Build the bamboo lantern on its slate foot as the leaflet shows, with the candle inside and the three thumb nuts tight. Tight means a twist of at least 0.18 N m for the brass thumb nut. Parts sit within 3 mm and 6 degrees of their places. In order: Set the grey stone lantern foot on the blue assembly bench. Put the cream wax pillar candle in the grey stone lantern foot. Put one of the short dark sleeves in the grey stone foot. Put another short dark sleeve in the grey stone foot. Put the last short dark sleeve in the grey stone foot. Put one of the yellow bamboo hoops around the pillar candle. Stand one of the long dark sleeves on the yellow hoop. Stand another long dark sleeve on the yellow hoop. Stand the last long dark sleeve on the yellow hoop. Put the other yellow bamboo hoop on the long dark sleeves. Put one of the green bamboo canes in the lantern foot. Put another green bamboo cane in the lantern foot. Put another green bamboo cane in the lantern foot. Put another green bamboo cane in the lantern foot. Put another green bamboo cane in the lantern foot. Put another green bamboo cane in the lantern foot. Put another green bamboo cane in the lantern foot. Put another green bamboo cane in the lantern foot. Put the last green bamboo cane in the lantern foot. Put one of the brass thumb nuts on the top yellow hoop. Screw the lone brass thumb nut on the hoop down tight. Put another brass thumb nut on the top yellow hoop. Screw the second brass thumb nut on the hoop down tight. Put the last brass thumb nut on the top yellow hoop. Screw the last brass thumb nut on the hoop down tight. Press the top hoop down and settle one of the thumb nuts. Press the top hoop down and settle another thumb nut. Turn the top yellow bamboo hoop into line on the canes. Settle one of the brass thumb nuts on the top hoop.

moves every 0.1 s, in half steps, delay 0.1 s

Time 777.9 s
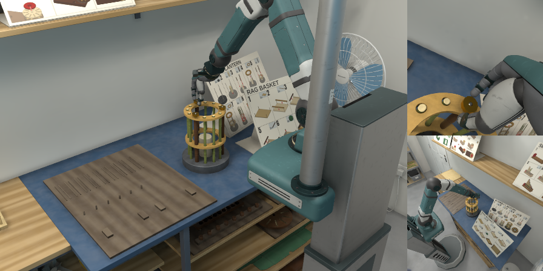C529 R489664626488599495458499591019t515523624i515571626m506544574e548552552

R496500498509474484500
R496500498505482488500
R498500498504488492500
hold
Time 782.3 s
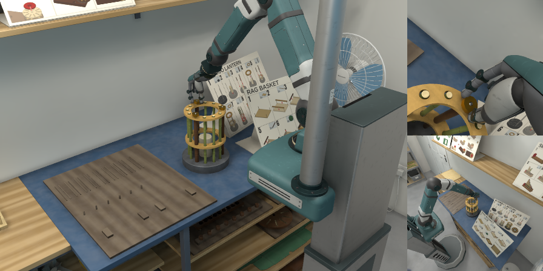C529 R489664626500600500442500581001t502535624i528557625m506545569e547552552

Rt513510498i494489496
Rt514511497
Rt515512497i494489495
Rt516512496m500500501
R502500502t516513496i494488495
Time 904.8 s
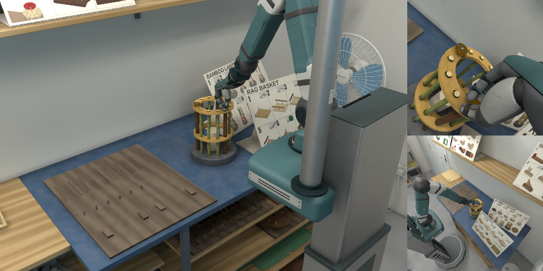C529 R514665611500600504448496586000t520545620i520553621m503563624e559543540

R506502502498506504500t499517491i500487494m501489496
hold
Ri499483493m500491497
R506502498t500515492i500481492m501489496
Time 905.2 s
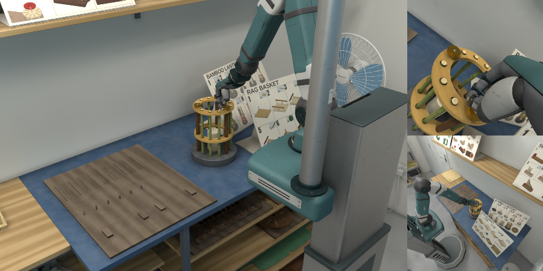C529 R514665612496600503452495588000t520553617i520559623m504558623e559543540

R504502502
R502500504
R502498504t500516491i500479491m500489496
R500496504i500478491
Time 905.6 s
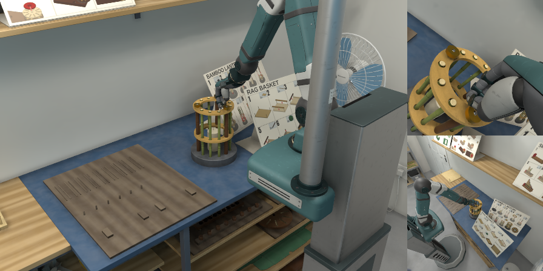C529 R514665613497600503452496588000t519554617i520560624m505554623e559544541

R500492506
R500490506t501517490i501477490m500492496
hold
Ri501477490m500493497
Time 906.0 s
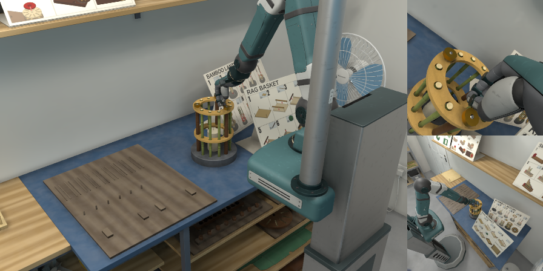C529 R513664614497600503452496588000t518554618i520560625m505550622e559544541

Rm500494497
R500498500t500513493i499480492m500495498
R500492502t500506496i501485495m500498499
R498488504t499503498i500487496m500499500
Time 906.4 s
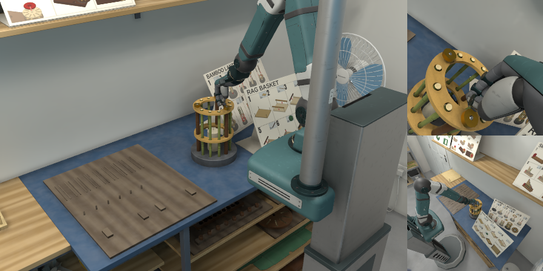C529 R513663614497600503452496588000t518554618i522559625m505549622e559544540

R498484502t498496500i498493498m500503501
R500484500500498498500t497482504i500503501m499512503
R504490494500494496500t497471505i501513502m499519503
R505496488502490492500t497477504i501510502m499514502
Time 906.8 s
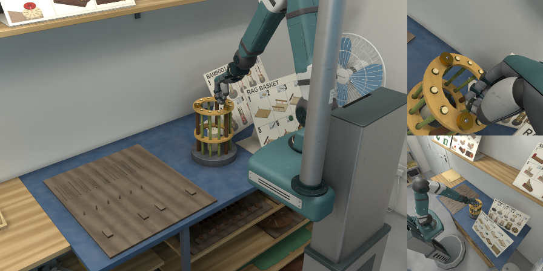C529 R513660614497600503451496587000t517543620i521559625m505555624e560543539

R507500484503484488500t499476502i500518501m500517501
R505502484503482486500t500484500i500513499m500515500
R503502488503482488500t500489500
R502502494504486490500
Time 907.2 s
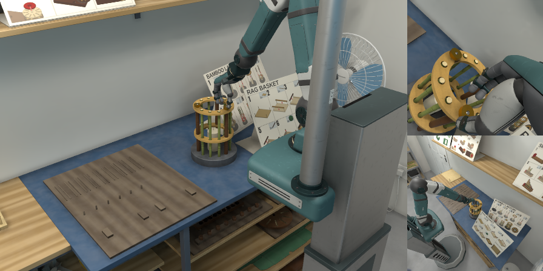C529 R514660611505600505442499581046t515516623i522578627m504576625e561542537

Rt500499501
Ri499500500
hold
Rt500501500i499499499
hold
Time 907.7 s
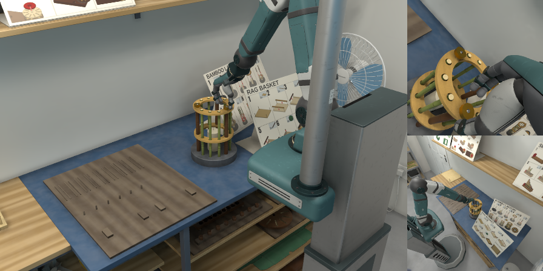C529 R515661611508599507438500578051t515514624i521580625m504579625e561542536

hold
R504502502502494496500t500499500i500501500m500501500
R506506504506488492500
R510510508511482487500m500501500
R513514511515476485500
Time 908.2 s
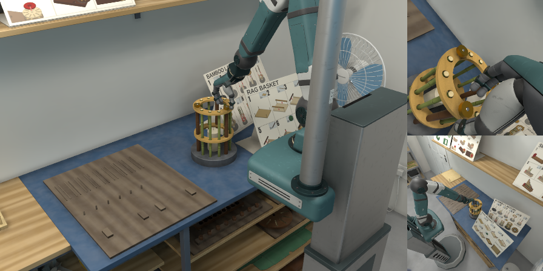C529 R516661611512599510433500575051t515514624i521580625m504580625e561542537

R513516513519472483500
R513520515519472483500
R511522516519474483500
R509520516519478487500
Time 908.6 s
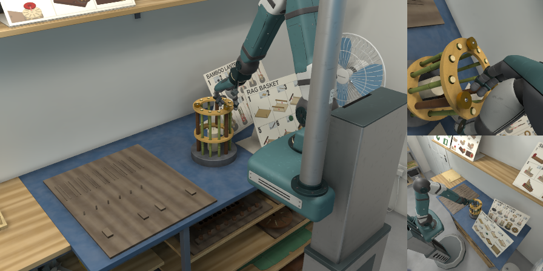C529 R519665615520594526420500560052t515513624i521580625m504581625e560543540

R509516512516484489500
R506512510512488493500
R502506506508494496500
hold
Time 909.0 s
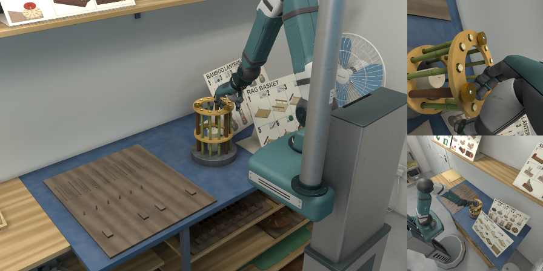C529 R520668618523589539414500551052t515513624i521580625m504581625e558545544

R500500500500500500500
Rt500505500i500495500m500495500
hold
Rm500495500
Rt500504500i500495500m500495500
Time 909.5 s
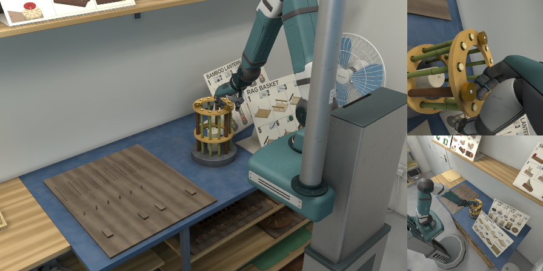C529 R520668618523589539414500550045t515516624i521577625m504577625e558545544

Rt500504500m500495500
Ri500496500m500495500
Rt500503500i500496500m500495500
Rt500504500i500496500m500499500
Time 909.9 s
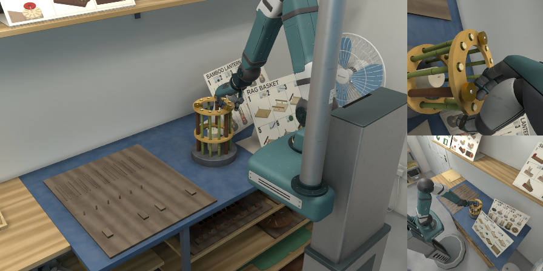C529 R520668618523589539414500550036t515521624i521572625m504571625e558545544

R502500500i500496500m500501500
Rt500504500i500496500m500501500
Rt500504500i500496500
Rt500504500i500496500
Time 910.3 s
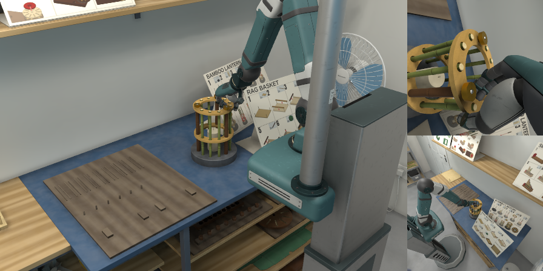C529 R520668618523589539414500550030t515524624i521567625m504572626e558545544

Rt501500500i501500500m500499500
Rt501510498i500494498m500495499
Rt502520494i500487496m500492498
Rt503527490i499482494m500489496
Ri499484494
Rt503527490i499483494m500488496
hold
Rm500489497
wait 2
R502498498496504502500
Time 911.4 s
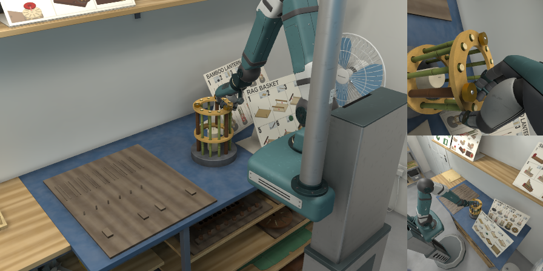C529 R520668618523589539413500550024t514527624i521563625m504570625e558545544

R502498492494506504500t505528490
R501498486492508504500
R499498478488510507500
R497496472486514509500
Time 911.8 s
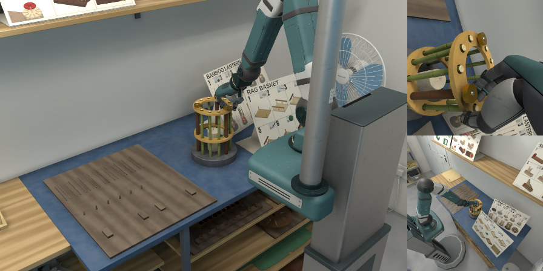C529 R520668617522591536415499553023t512528624i521563625m504569625e558545543

R495496472484516511500t509528490m500492497
R493498472482518511500
R489498473483518513500
R487498471485520513500
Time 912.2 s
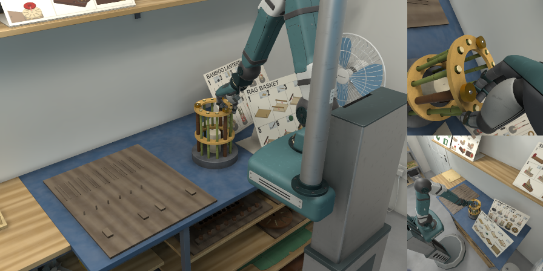C529 R519668611518596523422500562023t512527624i521562625m504567625e559544541

R485498471485520515500
R481498473485520515500
R479498475487522517500
R477498477487522517500
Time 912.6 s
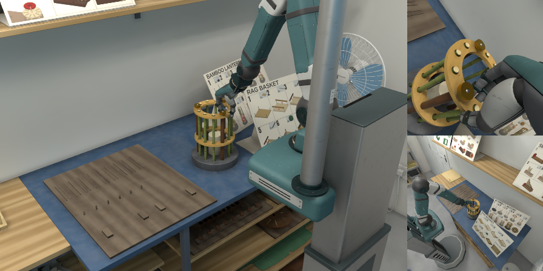C529 R517668604511599510432500573022t513527624i521562625m504566624e559543538

R477498477487522517500t508529490m501496499
R475498477489522517500
R473498479489520519500
R471498479489520519500
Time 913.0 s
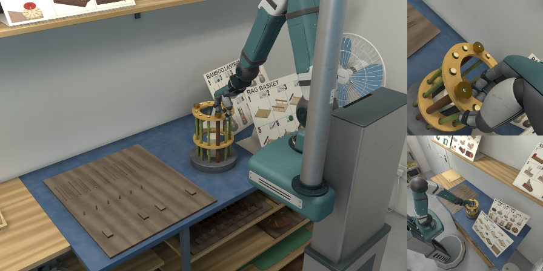C529 R513668599500600500444500583022t515527624i521562625m504566624e559542536

R471498481491520518500
R471498483491520518500
R471498487493518518500t504530489
R473498489495516516500
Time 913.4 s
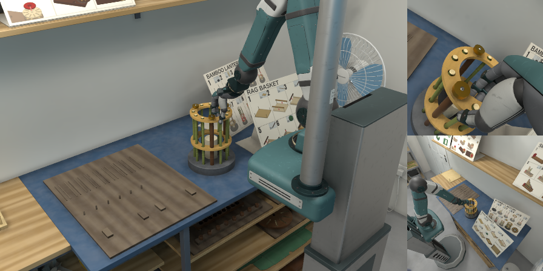C529 R508668594487599493457501590022t517526624i521562625m505565624e559542535

R474498491495514516500
R478498493497510512500
R482498497498506510500
R486496499t502530489m500499500
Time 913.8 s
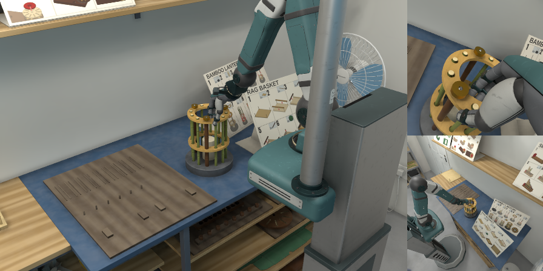C529 R504668591477597491466501594022t518526624i521563625m505565624e557542535

R490496500500502504500t501529489
hold
hold
R494496502
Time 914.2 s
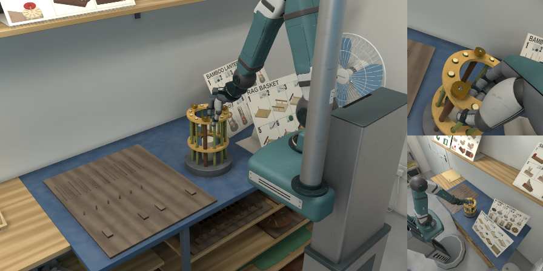C529 R503668590474596491468500595022t518527624i521563625m505565624e557542535

R498498500
R500498500
R500498498t500522493i500487496
Rt499507499i500495499m500499500
R500498500t500498500i499500500m500501500
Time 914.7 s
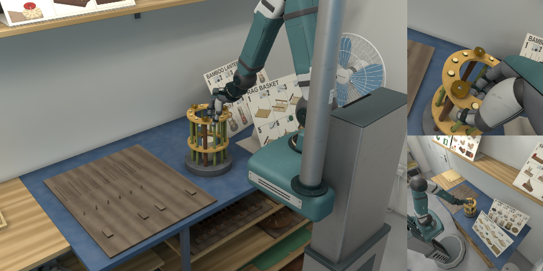C529 R504668590474596491468500595022t518528624i521564625m505566624e557542535

Rt500496500i500502500m500503500
Rt500495500i500504500m500505500
Rt498490500i500512500m500510501
Rt498492500i500511500m500507501
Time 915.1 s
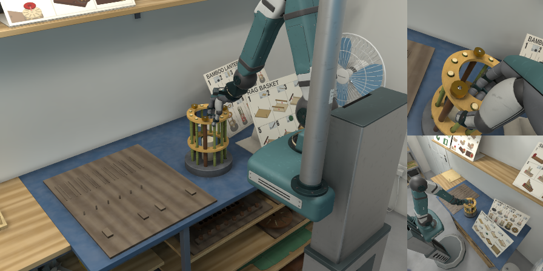C529 R504668590474596491468500595029t518524624i521566625m505569625e557542535

Rt497496500i500507500
hold
Rm500501500
R500496500
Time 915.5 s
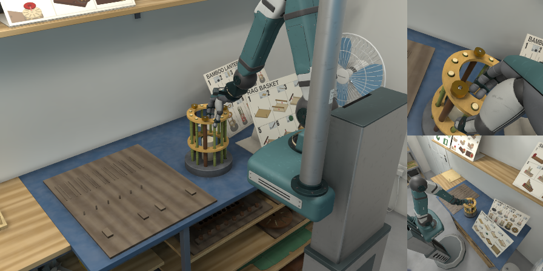C529 R504668590474596491468500595044t515517624i521577625m505575625e557542535

R500484500500496496500
R498470500502490492500
R498460500506486490500
R494458502507482488500m500501500
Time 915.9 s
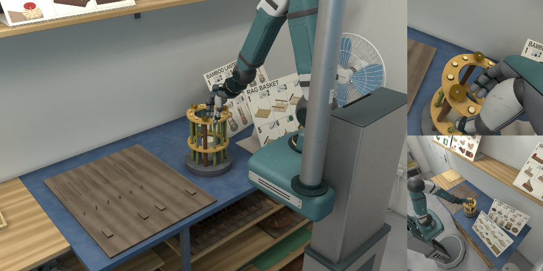C529 R504664590478597491463500593044t515517624i521577625m505576625e560541532

R484468509509478486500
R475482517511474485500t500499500i500501500
R469494521513470483500
R467498524515468483500t500498500i500502500m500501500
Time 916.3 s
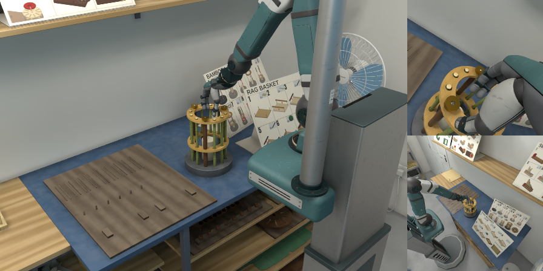C529 R500658593489599496448498585045t515517624i521577625m505577625e562540528

R467500524515468485500
R467500524517470485500m500502500
R467500524517470485500t500499500
R467500522517470485500t500499500i500501500m500502500
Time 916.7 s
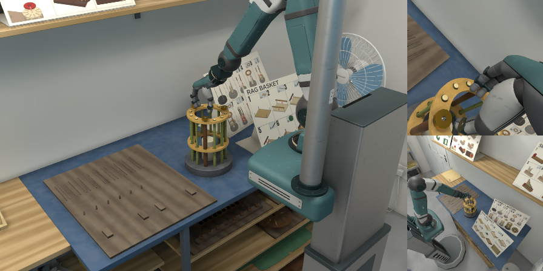C529 R494658599501600506429496570048t515515624i521578625m505579626e557542533

R467500522517470485500
R469500521517470485500t500498500i500502500
R469500521517470485500
R471502519517470485500m500501500
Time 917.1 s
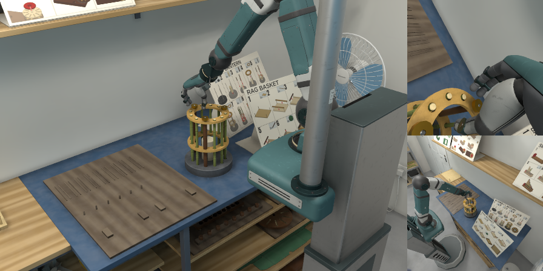C529 R488658604509598520414497552051t515514624i521580625m504580626e553544536

R475510515515474487500
R482522511514480491500
R492530504510486496500
R498532500508490498500
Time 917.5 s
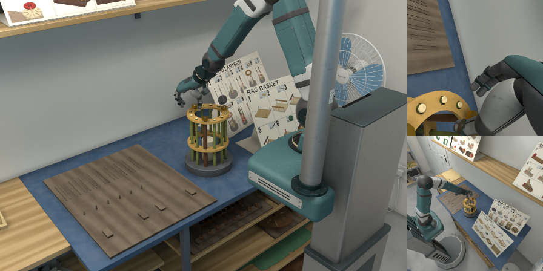C529 R483661607512594532407500536052t515513624i521580625m504581626e548546540

R500532498506492498500
R500530498506494498500
R500520500
hold
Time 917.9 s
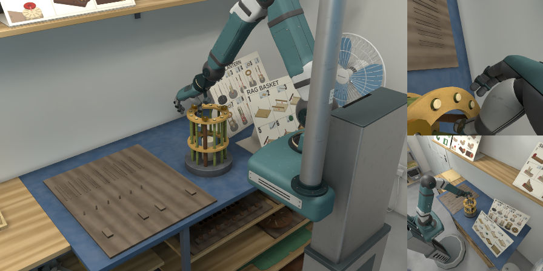C529 R483668607512592537405500530052t515513624i521580625m504581626e545549543

hold
Rt500505500i500495500m500495500
hold
Rt500505500i500495500m500495500
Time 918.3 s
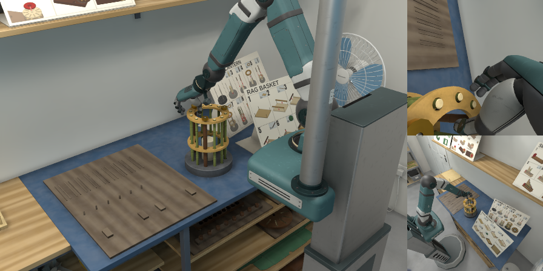C529 R483668607512592537405500531048t515515624i521578625m505578626e544549544

Rt500504500i500495500m500495500
Rt500504500i500495500m500495500
Rt500504500i500495500m500495500
Rt500504500i500495500m500495500
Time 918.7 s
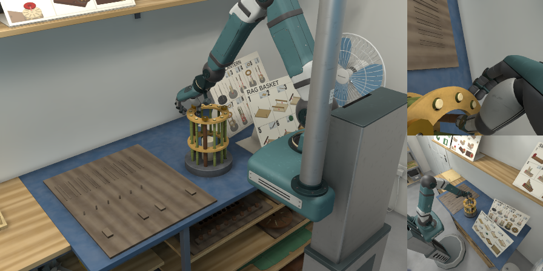C529 R483668607512592537405500531037t515520625i521572625m505572626e544549544

Rt500504500i500495500m500495500
Rt500505500i500495500m500495500
Rt500505500i500495500m500494500
Rt500505500i500497500m500500499
